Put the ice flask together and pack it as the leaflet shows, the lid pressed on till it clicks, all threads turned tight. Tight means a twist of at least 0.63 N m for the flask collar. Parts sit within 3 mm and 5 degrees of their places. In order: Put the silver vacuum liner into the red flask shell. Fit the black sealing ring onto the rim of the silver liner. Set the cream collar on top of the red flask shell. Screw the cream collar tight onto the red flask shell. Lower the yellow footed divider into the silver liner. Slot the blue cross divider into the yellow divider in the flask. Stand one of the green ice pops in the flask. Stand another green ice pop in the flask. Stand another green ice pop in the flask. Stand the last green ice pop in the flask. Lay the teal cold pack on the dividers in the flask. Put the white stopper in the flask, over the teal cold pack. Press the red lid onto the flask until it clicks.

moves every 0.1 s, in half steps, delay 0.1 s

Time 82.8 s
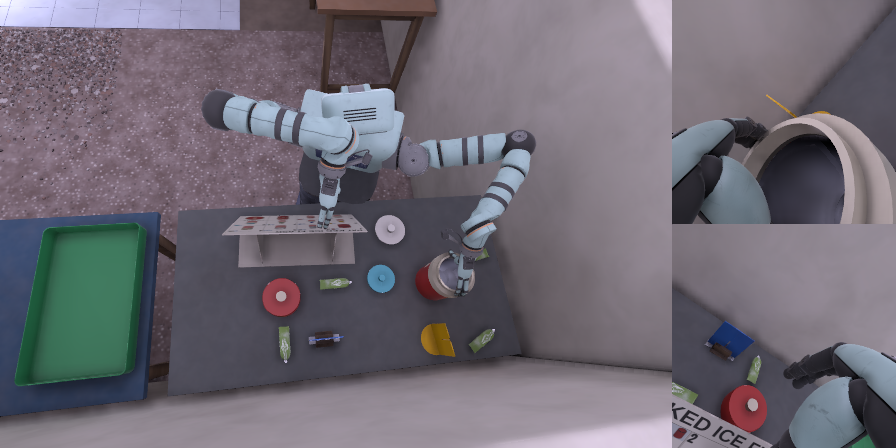C570 R519698331500600500478500402081t513490603i518589604m503590605e455665377 L624749299500600500511500599080t512530590i518395594m502395596e661696386

L503520494504592502500
L503520494504592502500
L501520494504592501500
L501520494504592501500
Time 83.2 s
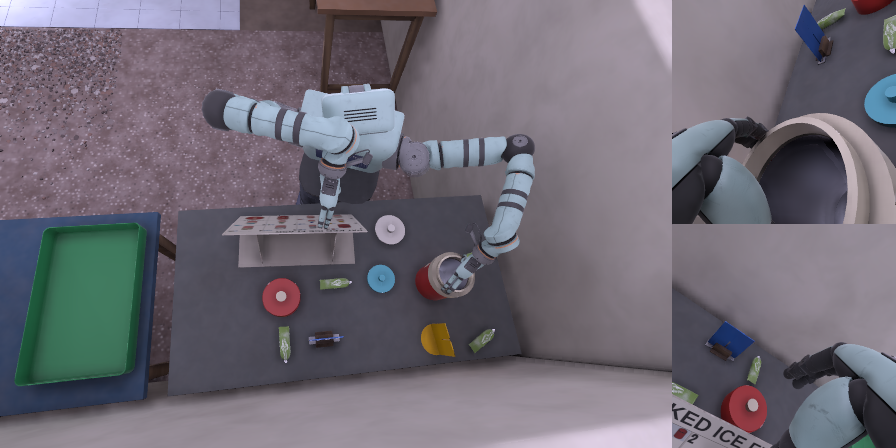C570 R520698331500600500478500402081t513490603i518589604m503590605e455665377 L624749299500600500572500569080t514530590i518395594m503395596e663702382

L499520496504586501500
L497520496502554498500
hold
hold
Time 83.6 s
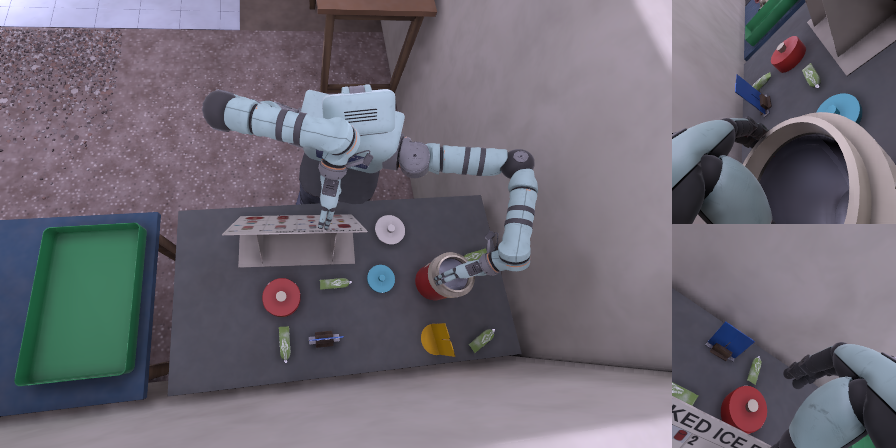C570 R520698330500600500478500402081t513490603i518589604m503590605e455665377 L624750299500600500594500535080t515530590i518395594m503396596e663704374

L498500498502500500500t499497502m500504502
L499500496502500498500t500499501i500501501m500502501
L497498496502498498500t500501499i500499499m500498498
L498490500500492500500t499501498i500498498m499497498
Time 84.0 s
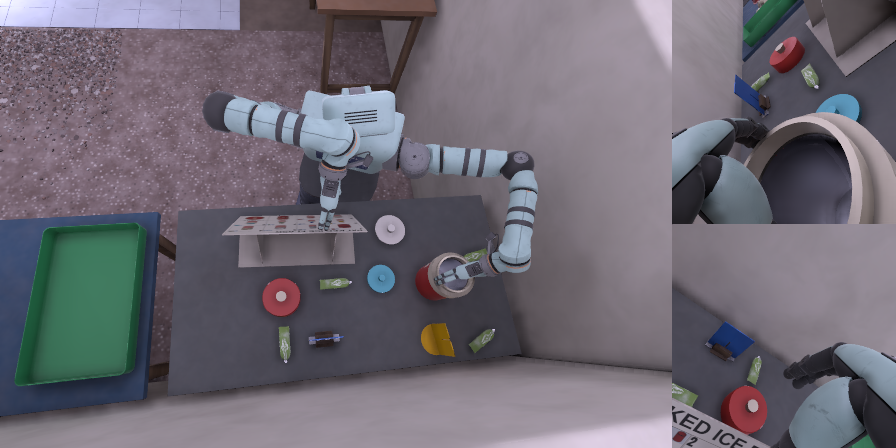C570 R520698330500600500478500402081t513490603i518589604m503590605e455665377 L624749298501600501594499535080t516530590i519395594m504397597e663704374

L498486500500472500500i500497497m499496497
L498486502500450500500t499501499i500496497m500496497
L498488504500430500500i499496497m500495496
L499490504500416500500t499500500
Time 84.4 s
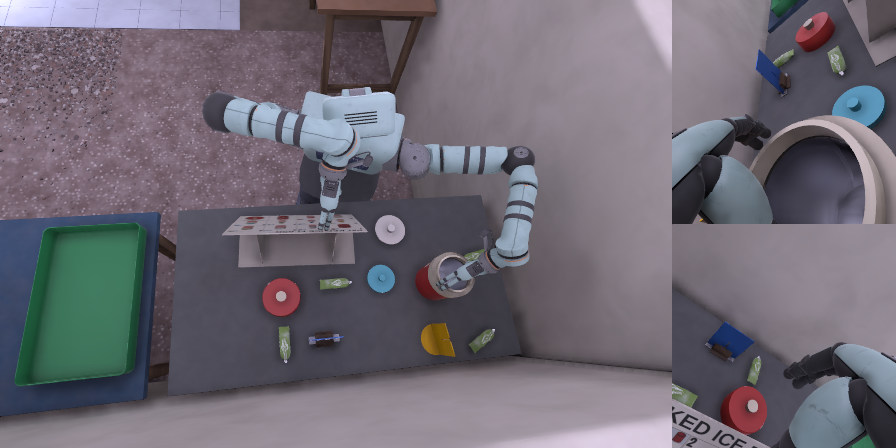C570 R520698330500600500478500402081t513490603i518589604m503590605e455665377 L624747298500600502580498560080t514531588i519392591m503392594e663703378

L500494502500408500500
L498496502498406500500t499500500
L498498502498404500500e487474504
L498498502500404500500
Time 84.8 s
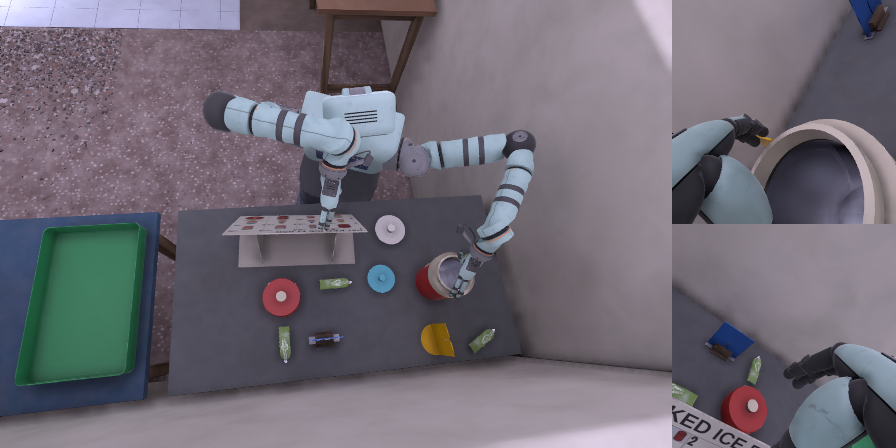C570 R520698330500600500478500402081t513490603i518589604m503590605e455665377 L624747298500600502513498599080t513531589i518390590m503389591e660695387

L498498500500404500500
L500498500498404500500
L500498502498412500500
L500500502498424500500
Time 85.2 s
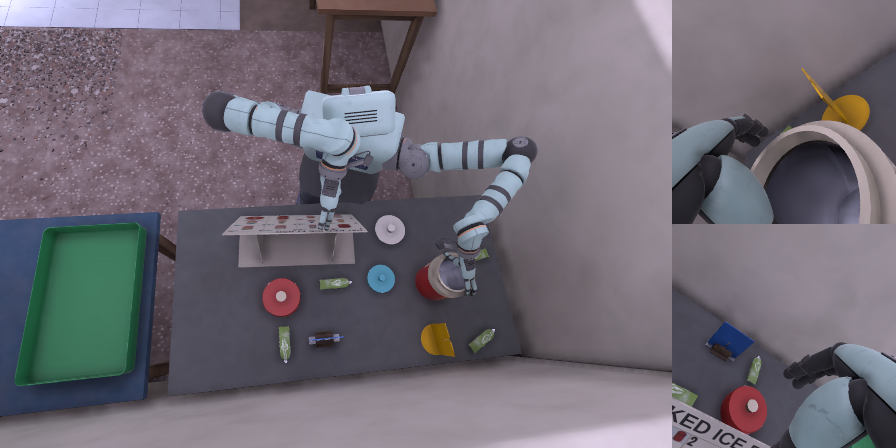C570 R520698330500600500478500402081t513490603i518589604m503590605e455665377 L624747298499600501445499584080t513531589i518390590m503389591e659695376

L500508502498446500500
L500518502500468500500
L499514504500484500500
hold
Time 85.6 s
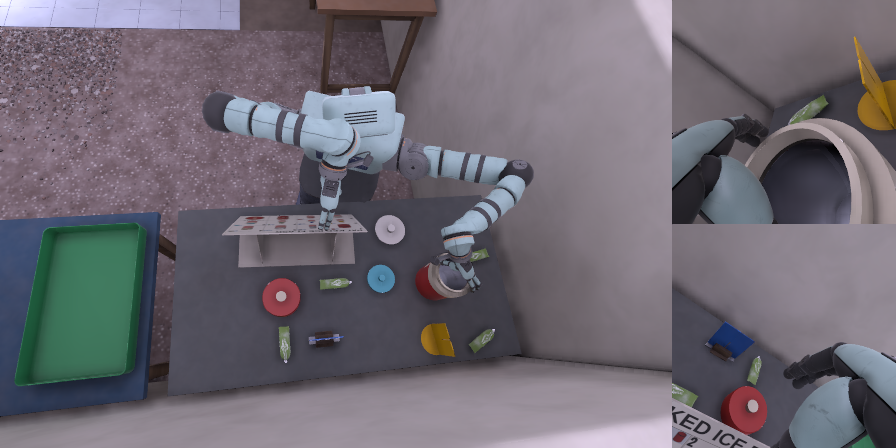C570 R520698330500600500478500402081t513490603i518589604m503590605e455665377 L624749297499600500424499565080t513532588i518390590m503389591e661704367

hold
hold
Lt500497503i500502502m500503502
Lt500495505i500505504m500506504
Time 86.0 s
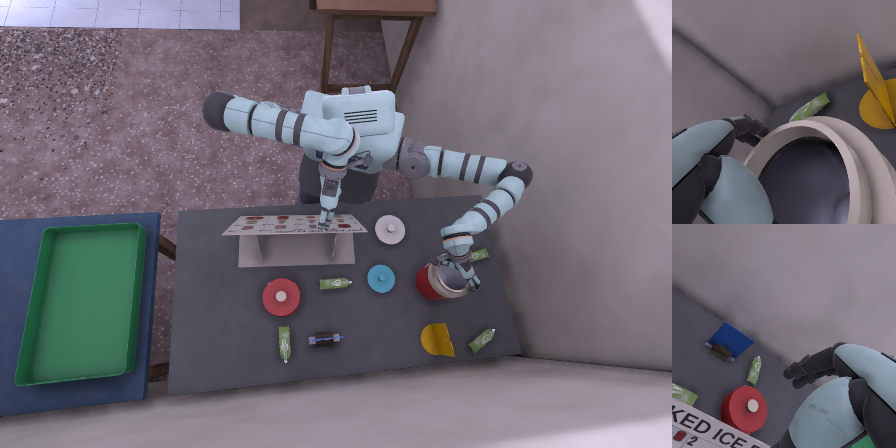C570 R520698330500600500478500402081t513490603i518589604m503590605e455665377 L624749298498600500424499565080t513532589i518391590m503390591e661705366

L500500502500500500500
Lt500498502i500505504m500505504
Lt500500499i500505503m500504503
Li500504504m500504504
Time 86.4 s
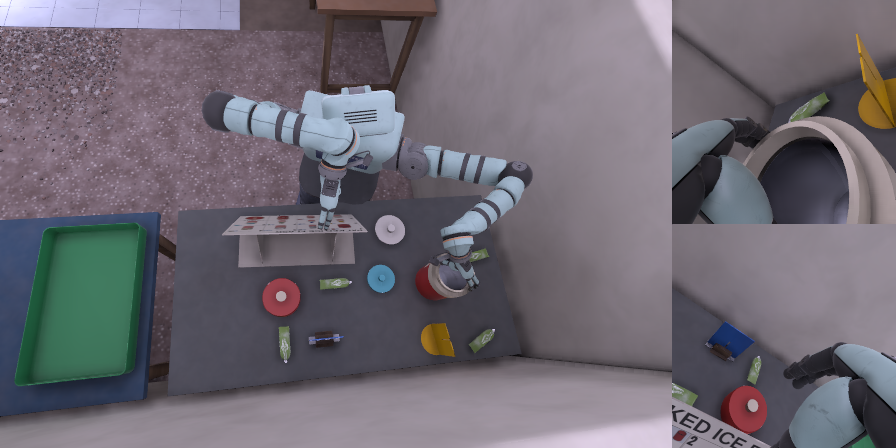C570 R520698330500600500478500402081t513490603i518589604m503590605e455665377 L624749298498600500424499565080t512530590i518396595m503396596e661705366

L500504502i500499500m500505504
L500510502i500499499
L500514502m500506504
L500516502m500507504
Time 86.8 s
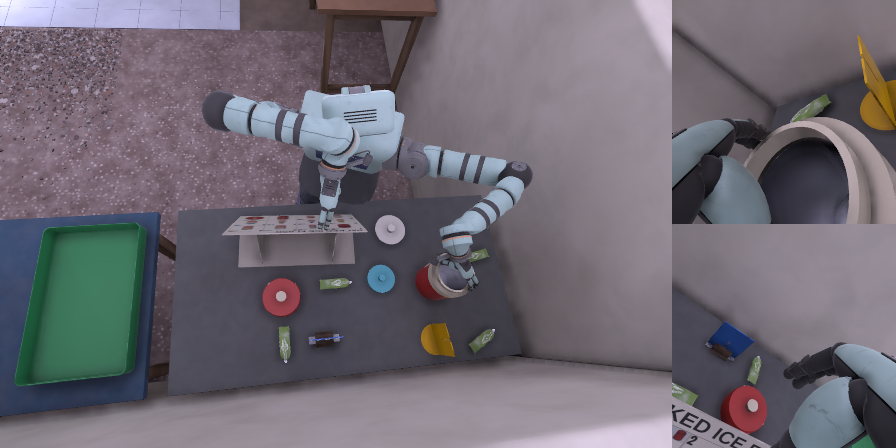C570 R519698330500600500478500402081t513490603i518589604m503590605e455665377 L624749298500600499424501565080t512531589i518396594m504396597e661705365

L500518502
L502520500m500508504
L502520500
hold
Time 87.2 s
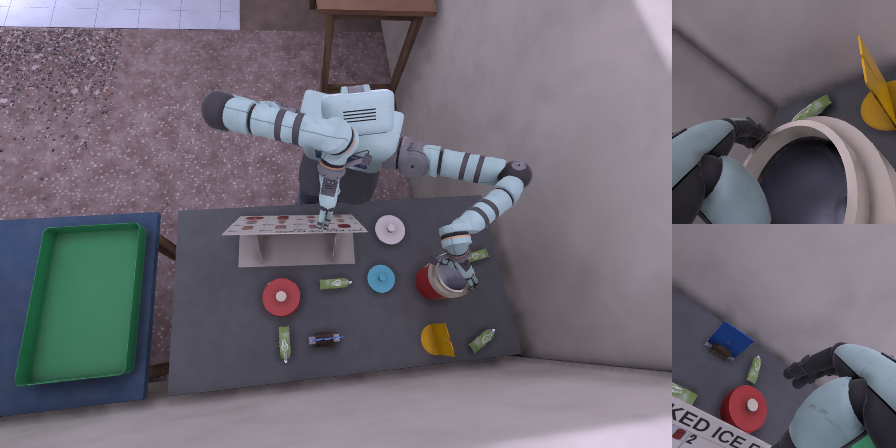C570 R519698330500600500478500402081t513490603i518589604m503590605e455665377 L624749298500600498424501565080t513531588i518395594m504396598e661706365

L500522500t500500501
Li500499500
hold
Lt500488509i499509505m500510503
Lt501474514i499521508m500516504
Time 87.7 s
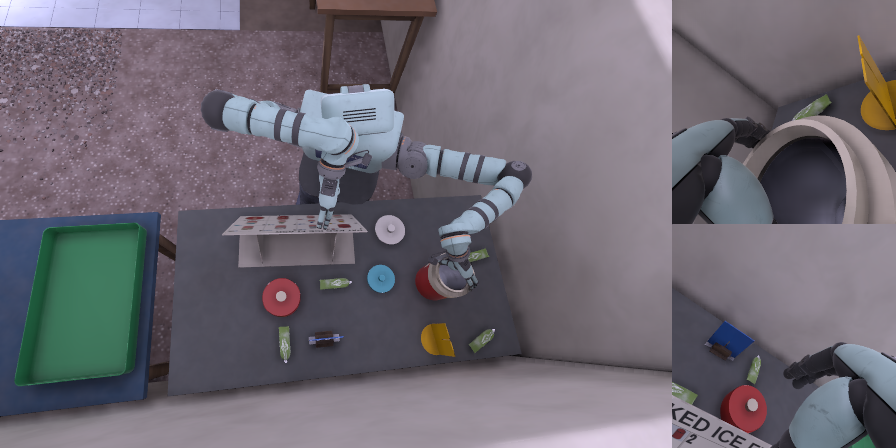C570 R519698330500600500478500402081t513490603i518589604m503590605e455665377 L624749298500600498424501565080t513531589i518395594m504395597e661706365

Lt501470515i499523508m500518504
L502522500504506502500t501475513i499518507m500516504
L502522502504538502500t500480511i499513505m500512504
L500522502504574502500t500485508i499509504m500510503
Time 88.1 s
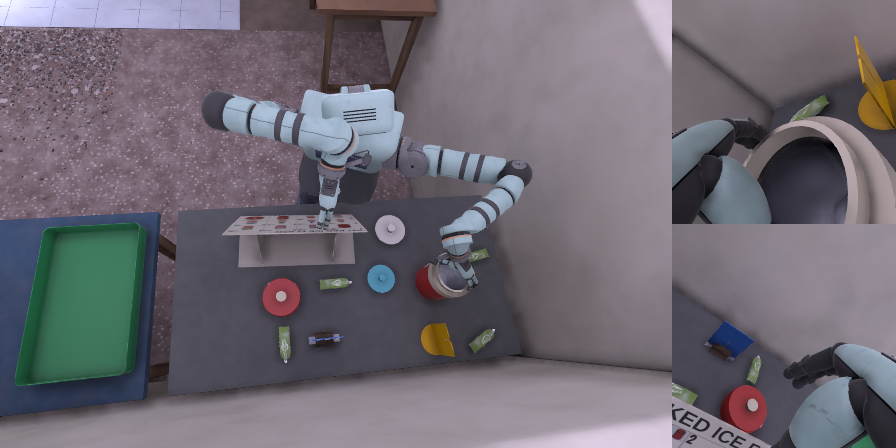C570 R519698330500600500478500402081t513490603i518589604m503590605e455665377 L624749298499600500432500573080t514528592i518398595m503397597e660700370

L502522500502590502500t499489506i500506503m501508503
L504520499502592502500t499494503i500504502m501507503
L504522499502592502500t500498501i500501501m501505503
L504522499502592502500
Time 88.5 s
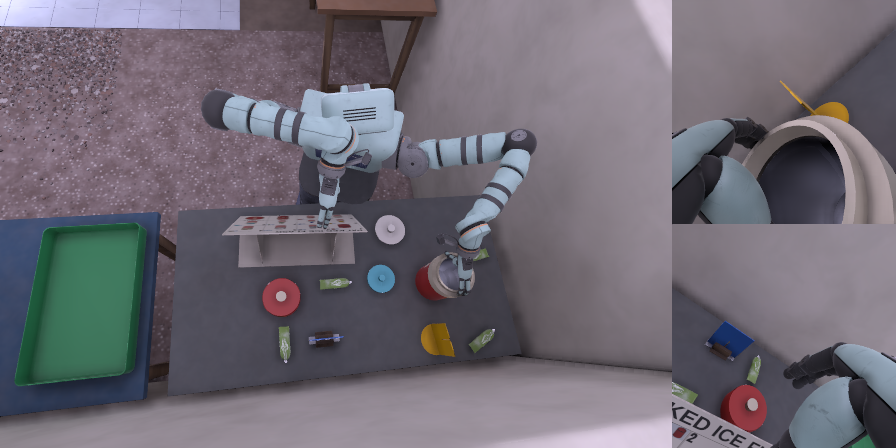C570 R519698331500600500478500402081t513490603i518589604m503590605e455665377 L623750299500600501495499600080t513529591i517396594m503397596e658691385

L506520497504592502500
L507520495504590502500
L505520495504590502500
L503520494504592501500
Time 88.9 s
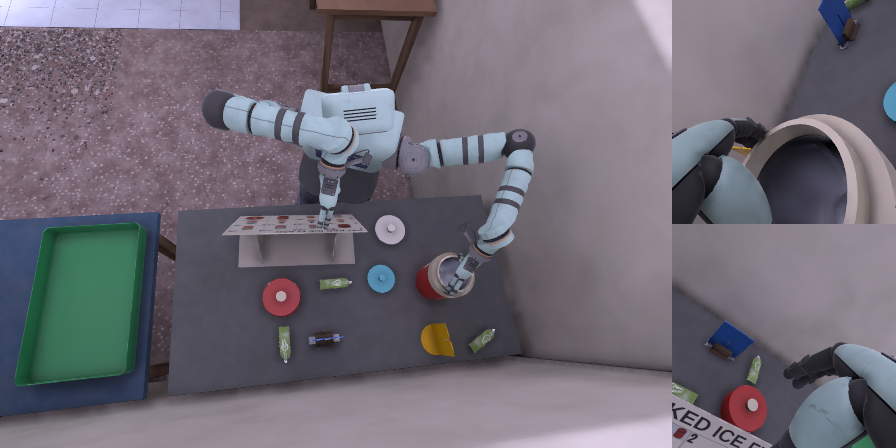C570 R519698331500600500478500402081t513490603i518589604m503590605e455665377 L624750299500600501559500580080t515530591i518395594m503397596e662698384

L501522492502592500500
L501520492502586500500
L499520494504554499500
hold
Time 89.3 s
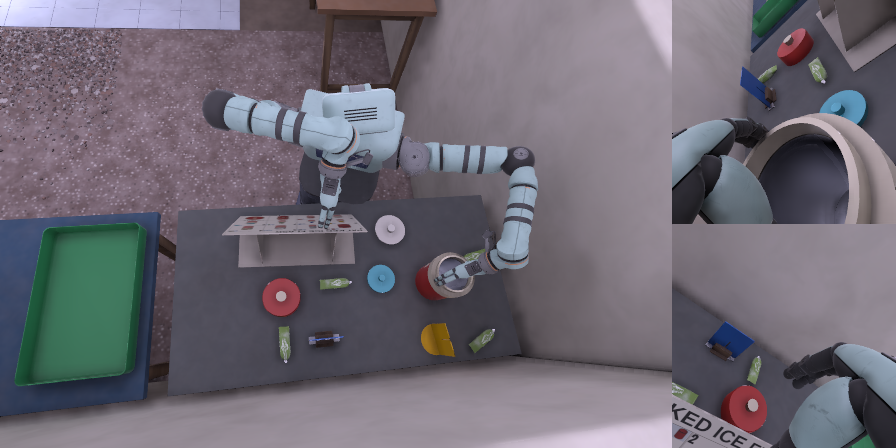C570 R520698331500600500478500402081t513490603i518589604m503590605e455665377 L624750299500600500594500535080t516530590i518395594m504397596e663703374

hold
hold
L499502496502500500500t498498502i500501501m500502502
L499502494502500498500t501500500i500499500m500500501
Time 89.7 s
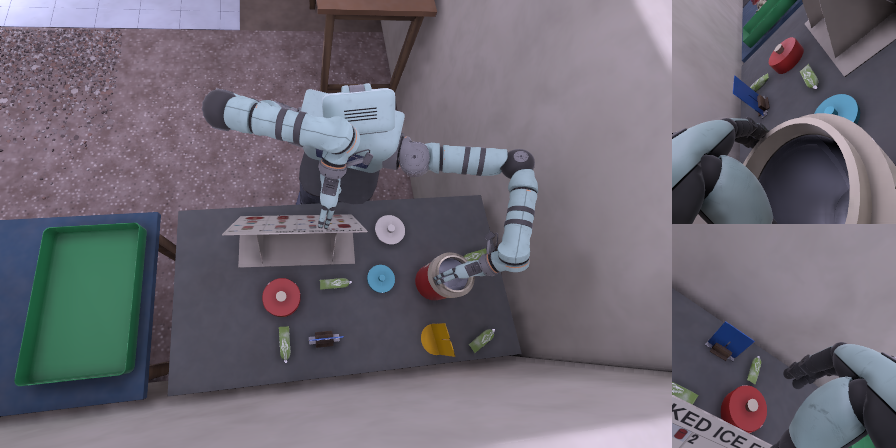C570 R520698331500600500478500402081t513490603i518589604m503590605e455665377 L624750299500600501594500534080t516530591i518396594m504398597e663704374

L499498494502498498500t500501499i500499499m500498499
L498492498500492500500t499502497i499498498m499498497
L498488500500472500500i500498498m499497497
L500486502500450500500i500497497m500497497
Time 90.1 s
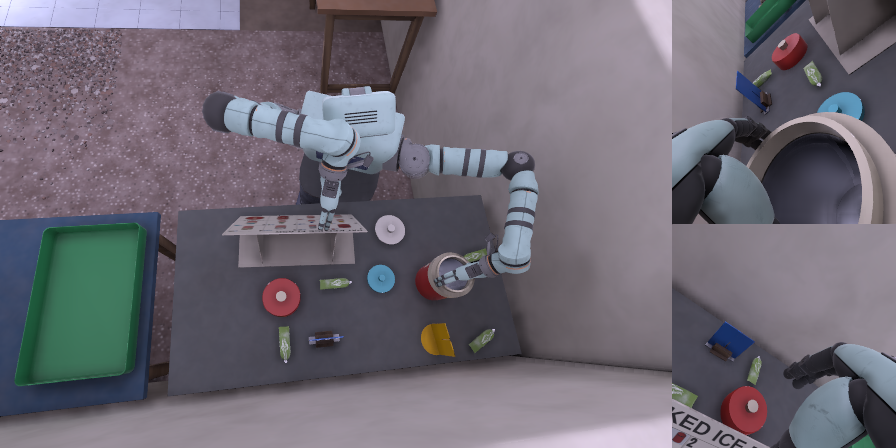C570 R520698329500600500478500402081t513490603i518589604m503590605e455665377 L624749297501600502590498543080t517531589i518393593m504395595e663703375

L499488504498430500500t499500500i500497498m500495497
L499490504498414500500t498500500i500497498m500496497
L499494504498408500500t497500501
L500496502500406500500m500498499
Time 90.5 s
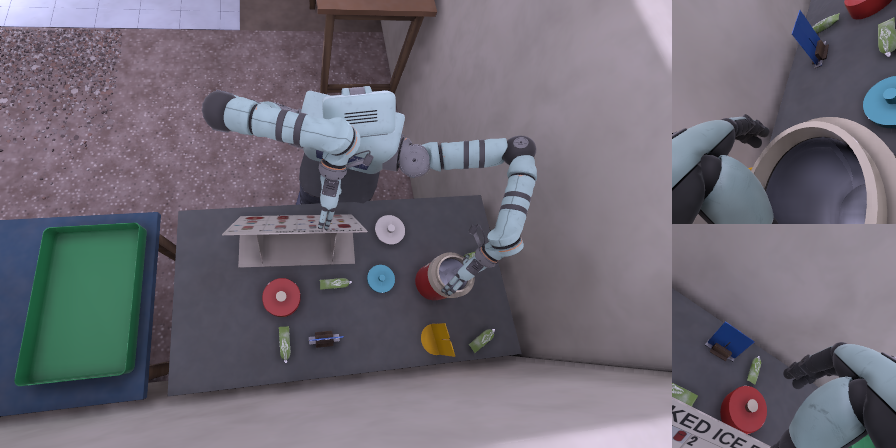C570 R520698330500600500478500402081t513490603i518589604m503590605e455665377 L625747298500600502548498588080t515532588i518390590m504391591e661696386

L498498500500404502500e477460505
L498498502498404502500
L498498502498404500500
L498498502498404500500e484488448
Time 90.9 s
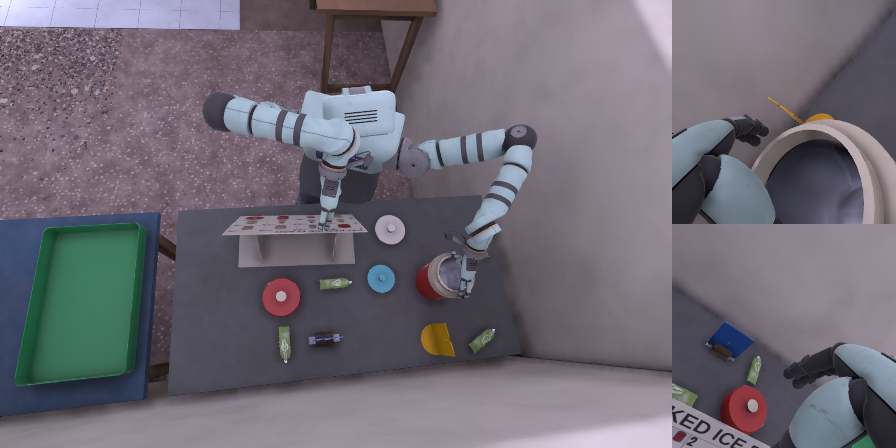C570 R520698330500600500478500402081t513490603i518589604m503590605e455665377 L624747298499600501477498597080t513532589i518390590m504389591e655687384

L500498500498412500500
L500498500498424500500
L498508502498446502500
L498518504500468502500
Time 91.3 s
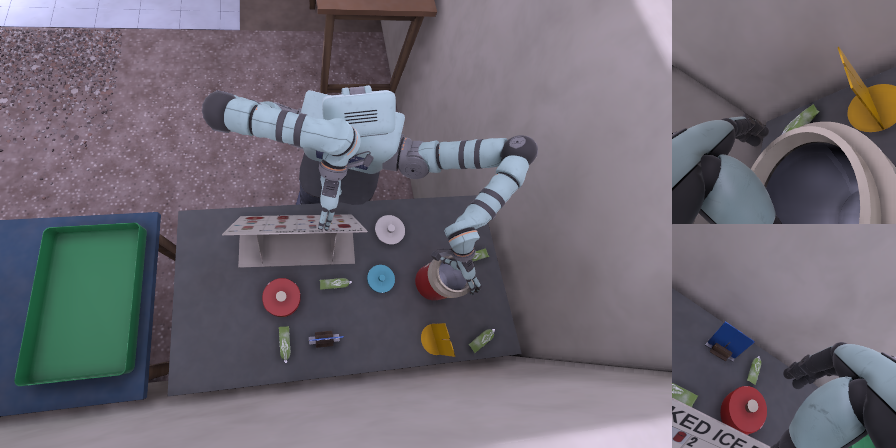C570 R520698330499600500478500402081t513490603i518589604m503590605e455665377 L625749297499600500428499570080t513532589i518390590m504389591e651685373

L499512506500484500500
L499504504t499499500
Lt499499500
Lt500499500
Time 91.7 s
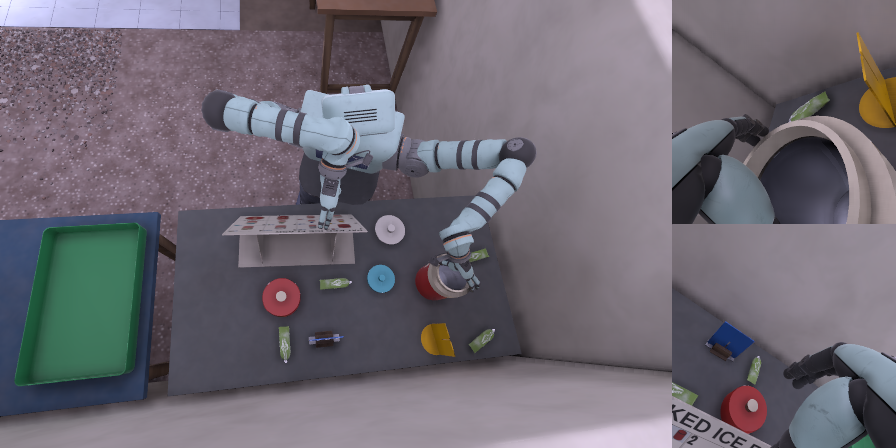C570 R520698330500600500478500402081t513490603i518589604m503590605e455665377 L624750298498600500423499564080t512531588i518390590m504389591e650684371

Lt501497503i500504503m499503502
Lt501495505i500507505m499505504
Lm500505504
Lt501498503i500506504m500505504
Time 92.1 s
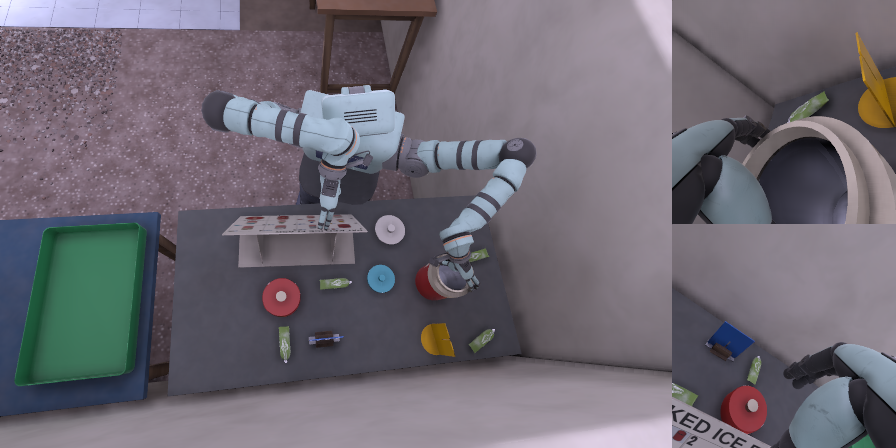C570 R520698330500600500478500402081t513490603i518589604m503590605e455665377 L624750298498600500423498564080t512531589i518395594m503393594e650684371

Lt501500500i500505504m500505504
L502506500i500499500m500505504
L502510502m500506504
L502514502m500506504
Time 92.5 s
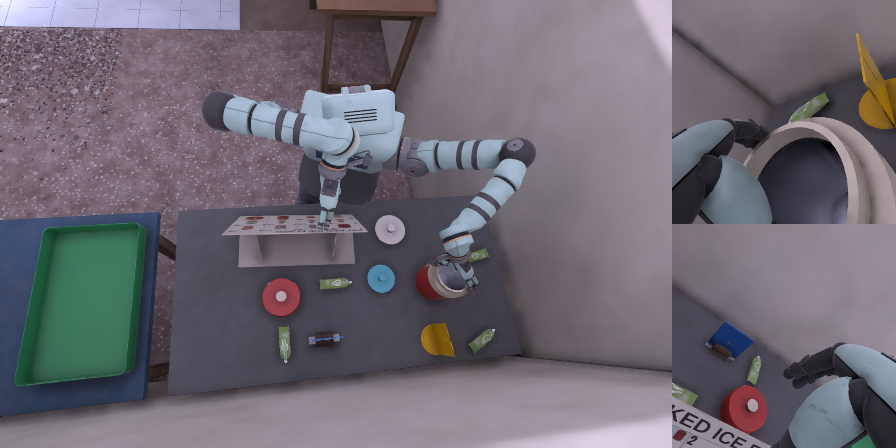C570 R520698330500600500478500402081t513490603i518589604m503590605e455665377 L624750298499600500423500564080t512531589i518396595m503395597e650684371

L502516500m500507504
L502518500
Lm500508504
L504520501
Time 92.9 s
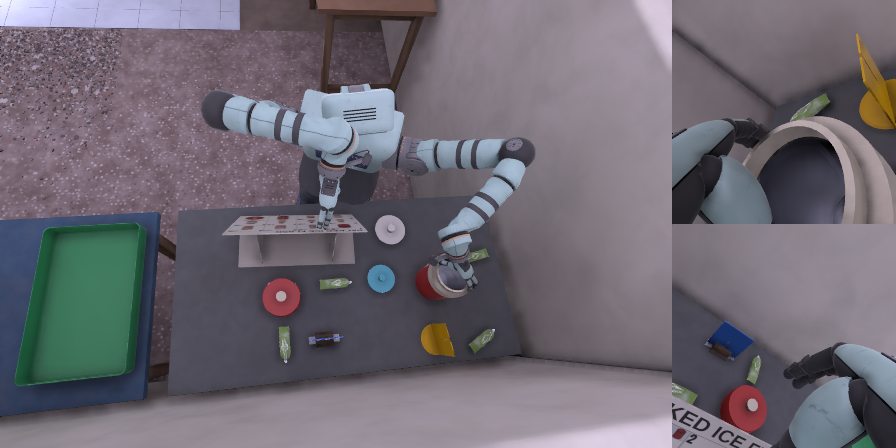C570 R519698331500600500478500402081t513490603i518589604m503590605e455665377 L624750298500600499424501564080t512531589i518395594m503395597e649684370

hold
Li500501500
Lt501495504i500507504m500506502
hold
L506520501502506502500
L506520501502538502500
L504520501502574502500
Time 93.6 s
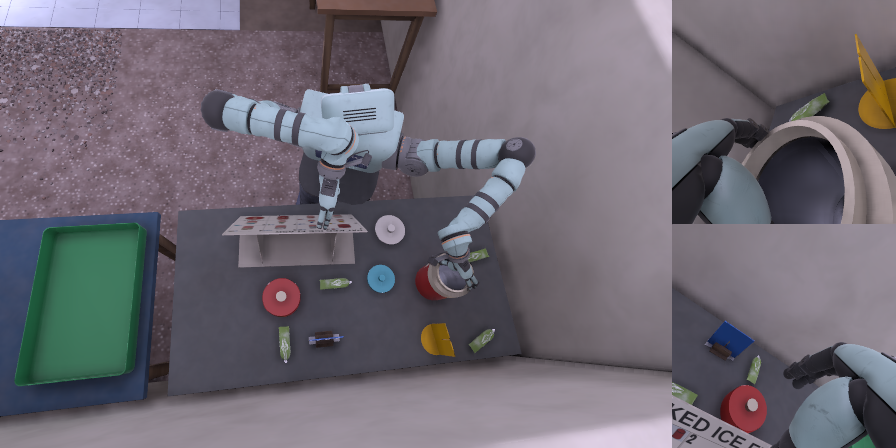C570 R519698330500600500478500402081t513490603i518589604m503590605e455665377 L624750298499600499427500569080t514530590i518396595m502395596e653687373

L504522501502590502500
L504522501502592500500
L504520499502592500500
L506520497502592502500
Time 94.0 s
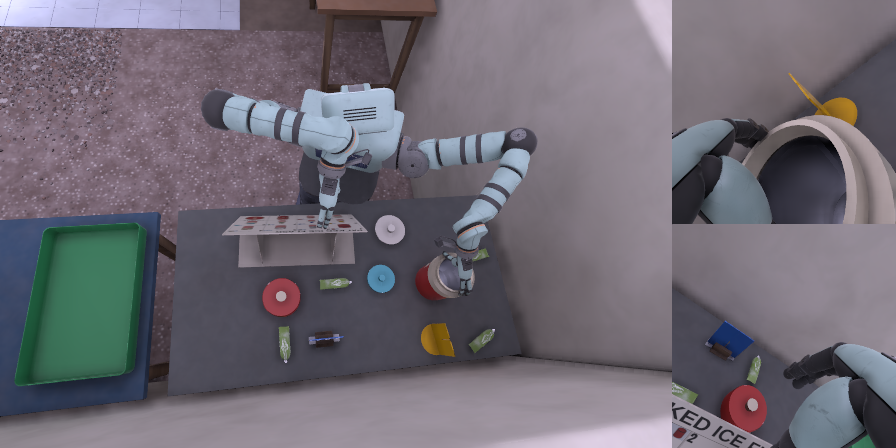C570 R519698331500600500478500402081t513490603i518589604m503590605e455665377 L624750298500600501485499599080t514530590i518396595m502394596e657689384

L506522497502592502500
L507522495502592500500
L505522495502592500500
L503522494502592500500
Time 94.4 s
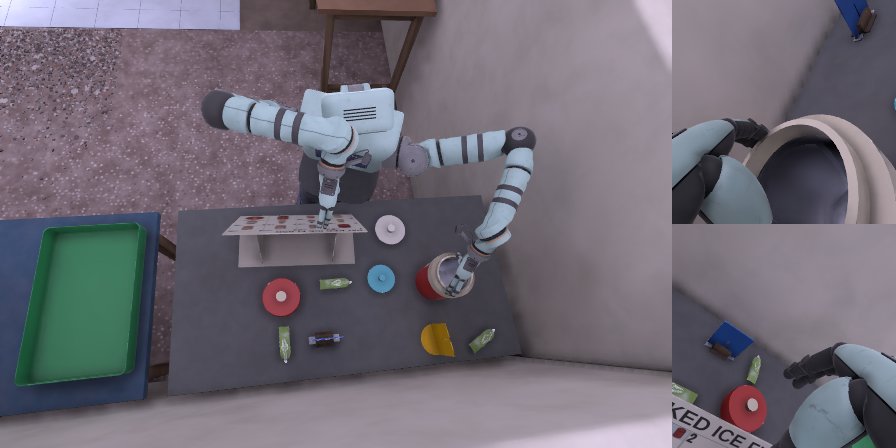C570 R519698331500600500478500402081t513490603i518589604m503590605e455665377 L624750299500600501552499586080t516531590i519396595m503395596e662697384

L503522492502594500500
L503520492502586500500
L501520492502554500500
hold
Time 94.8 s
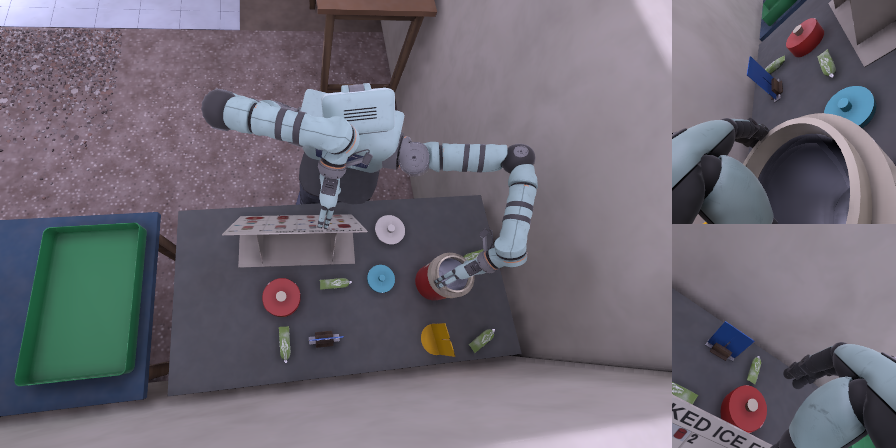C570 R520698331500600500478500402081t513490603i518589604m503590605e455665377 L624750299500600500593500538080t517531590i519396596m504395596e663703374

hold
hold
L501502496t497497502i499504502m499504502
L501504494t499499501i500501501m500501501
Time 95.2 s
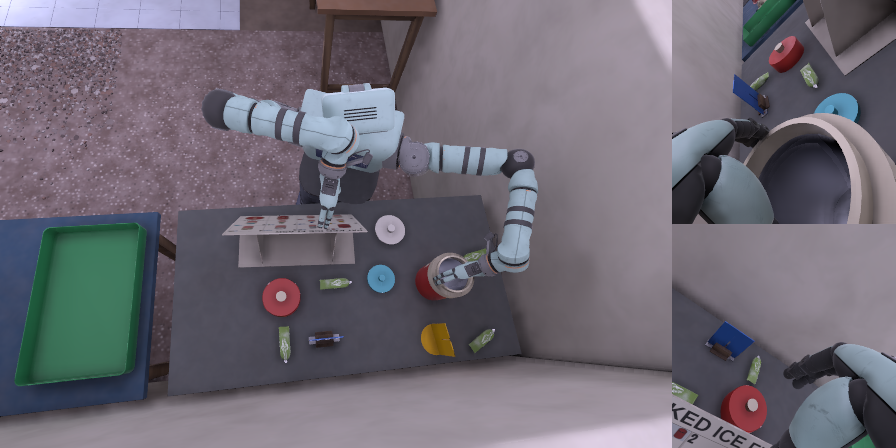C570 R520698331500600500478500402081t513490603i518589604m503590605e455665377 L624750299500600501594499535080t517531590i519397596m504395596e663703373

L501500494500498500500t500501499i500499499m500499499
L500492498500492500500t500501498i500498498m500498498
L500488500500472500500i499498498m500497497
L500486502498450500500t499501499i500497498m500496497
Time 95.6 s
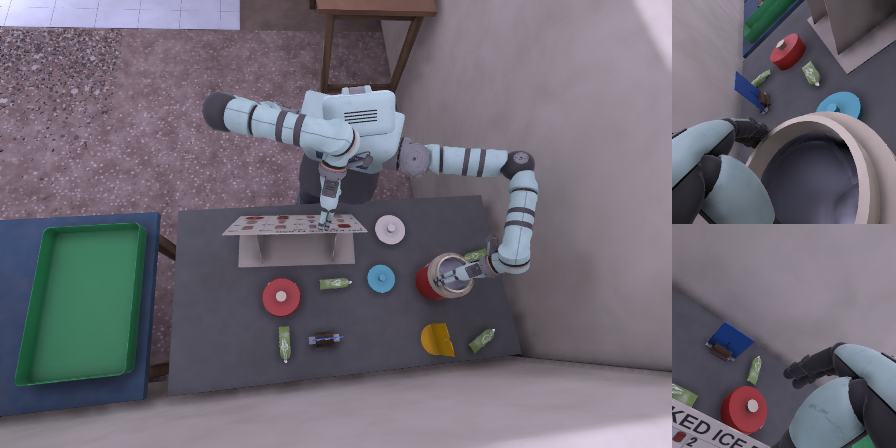C570 R520698330500600500478500402081t513490603i518589604m503590605e455665377 L625749297500600502592499540080t518531589i520395594m504395595e663702376

L498488504498430500500t498500500i499494495m500495496
L498490504498416500500t496500501
L499494504498410500500i499497497m499498498
L498496502498406500500t497500500i499499499
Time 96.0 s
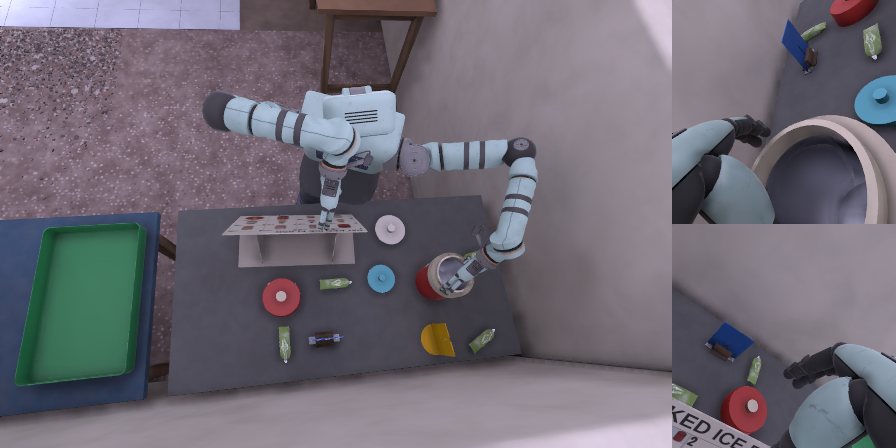C570 R520698330500600500478500402081t513490603i518589604m503590605e455665377 L625748298501600501556499583080t515532589i519390590m504390591e661695386

L498498502500404502500e471454504
L498498502500404502500t499500500
L498498502498404500500
L498498502498406500500
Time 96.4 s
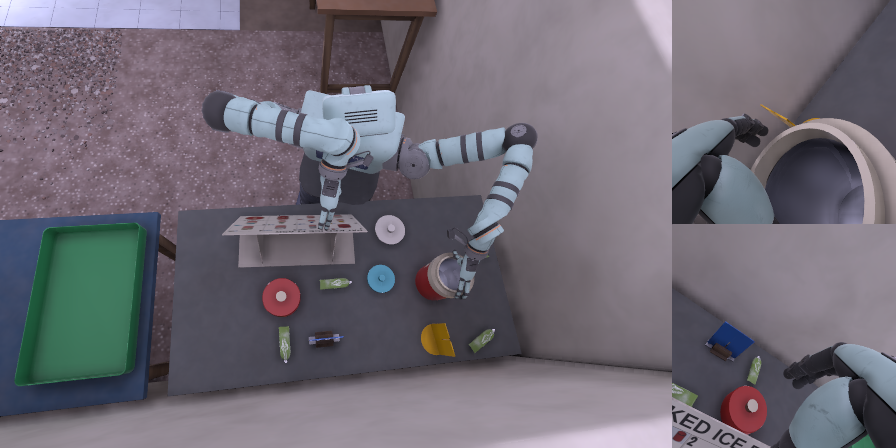C570 R520698330500600500478500402081t513490603i518589604m503590605e455665377 L625748298499600502486498599080t513531589i518389589m503390591e653685384

L500496500498412500500e479490443
L500498502498424500500e481496443
L500510502498446502500e486500454
L498518502500468502500e495510463
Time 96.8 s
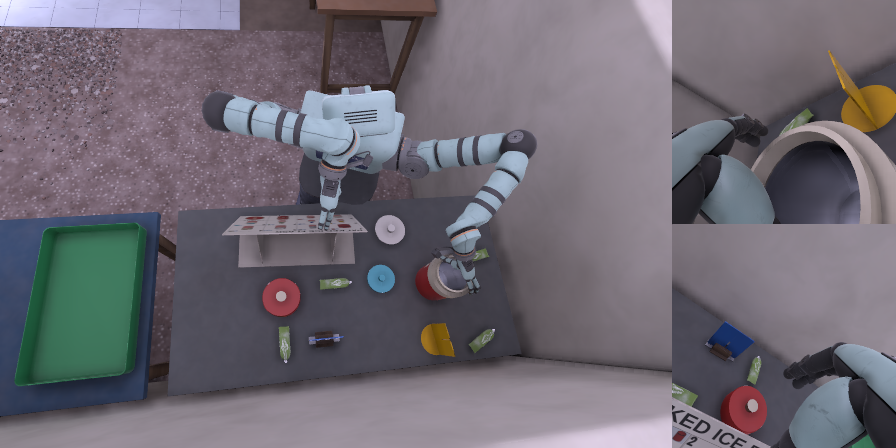C570 R520698330500600500478500402081t513490603i518589604m503590605e455665377 L625748297500600500431500572080t513531589i518389589m503390591e649682374

L498512504500486500500e501510478
hold
hold
hold
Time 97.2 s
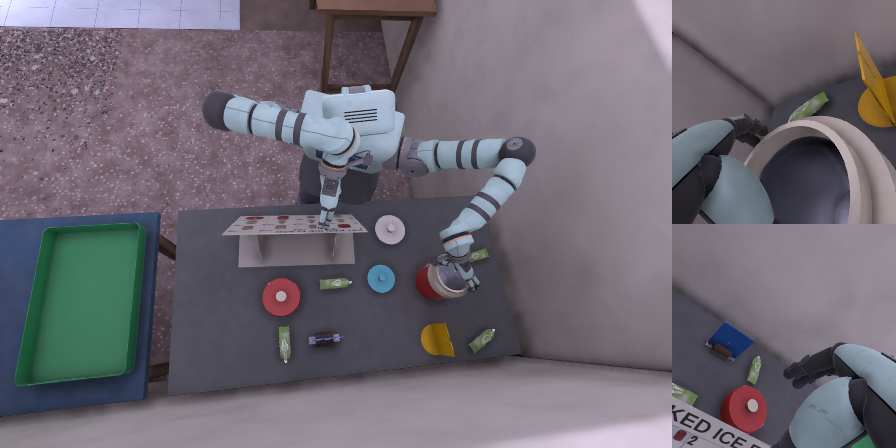C570 R520698330500600500478500402081t513490603i518589604m503590605e455665377 L624750298499600500424499565080t512532589i518389589m503390591e649683371

Lt501497503i500504503m500503503
Lt501495505i500506505m500505504
L502502502498498498500m500505504
Lt501499501i500505504m500505504
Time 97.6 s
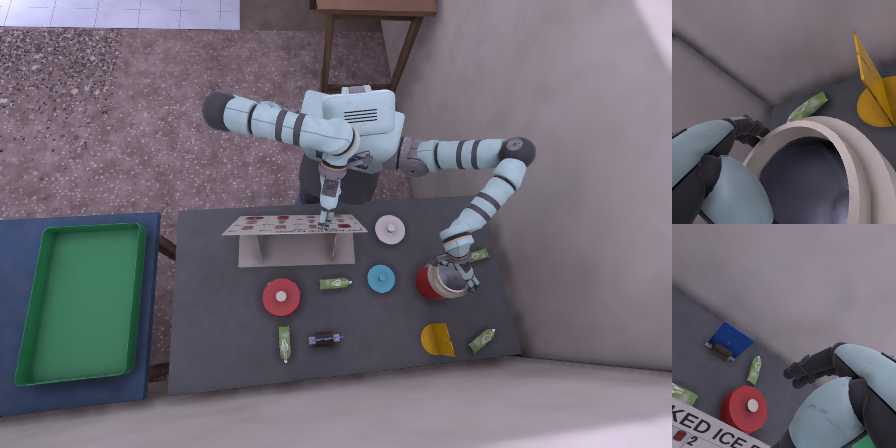C570 R520698330500600500478500402081t513490603i518589604m503590605e455665377 L624750298498600501424498565080t511531590i518393593m503393594e649683371

L502504500t501500499i500506504m500505504
Li500506504m500505504
L502510502i500501500m500505504
L502516502i500499499m500506504
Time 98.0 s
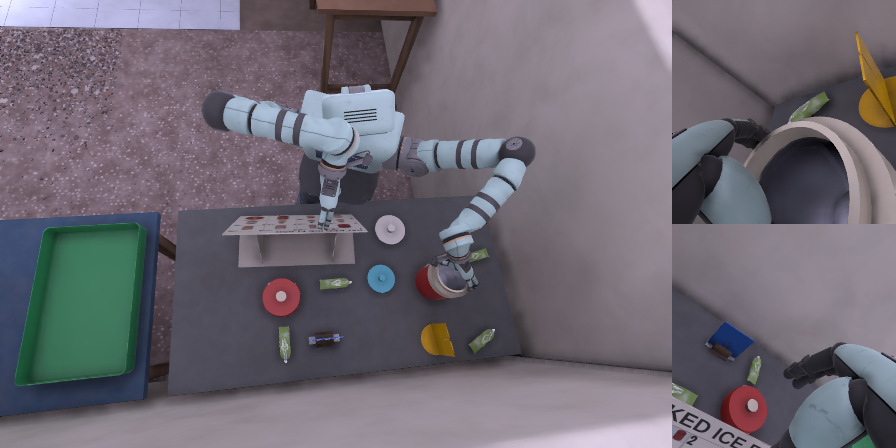C570 R520698330500600500478500402081t513490603i518589604m503590605e455665377 L624750297499600500424500565080t511531589i518398596m503396597e648683371

L502520502
L502522500m500507504
Lm500508504
L504524501
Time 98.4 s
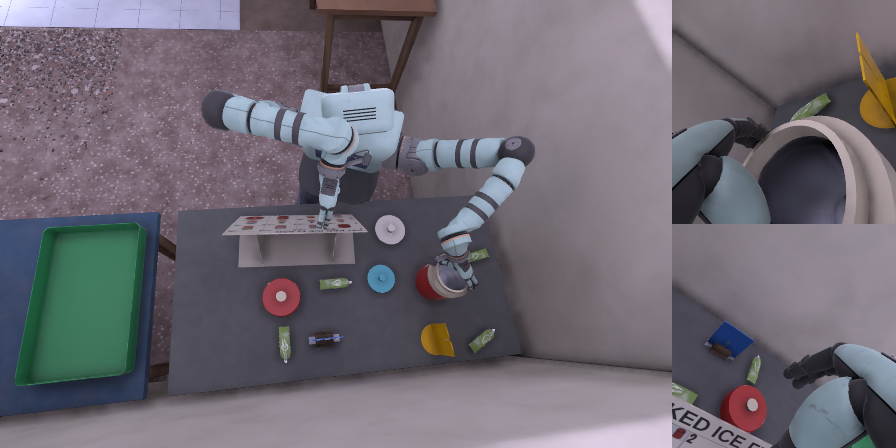C570 R519698331500600500478500402081t513490603i518589604m503590605e455665377 L624750298501600499424501565080t511531588i518395594m503395597e648683370

L504526501
hold
Li500501501
L506526499i500501500m501505501
Lt501488509i499511505m501510503
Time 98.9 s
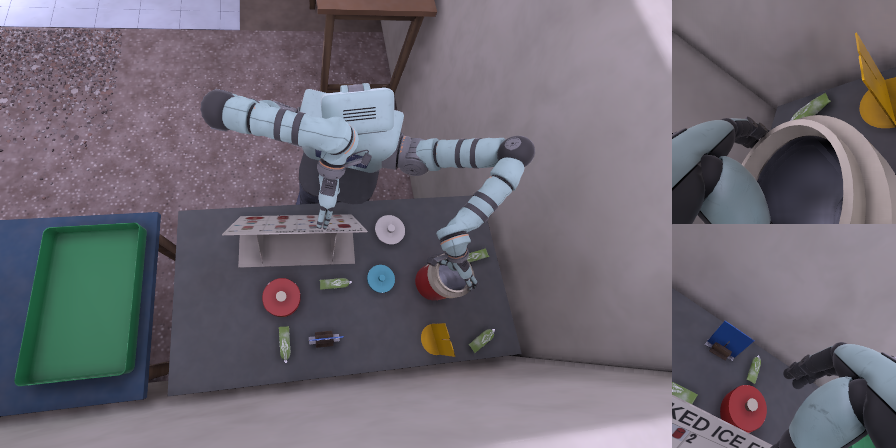C570 R519698331500600500478500402081t513490603i518589604m503590605e455665377 L624751298501600499424501565080t511531588i518394594m503394596e648683370

Lt502473515i499522508m501517504
L506524499502506502500t503464517i499528509m501521506
L508526501502538502500t502468515i499523508m501518505
L506528501500574502500t502473514i499518507m501515505
